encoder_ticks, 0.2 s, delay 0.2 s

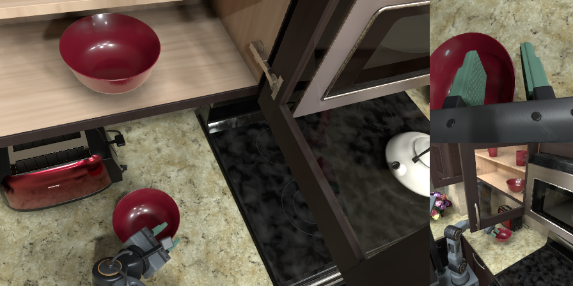R joints -28 -2 115 -66 82 -58, 443 11 136, 40 -81 -43, -92 -37 -17, 40. Torso joints 350. Camera 167 153 1023, 46 -34 -82, -37 -91 16
1732,2020,3357,1302,2976,1386,40,350

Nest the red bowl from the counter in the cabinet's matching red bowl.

1748,2026,3381,1292,2948,1405,40,350
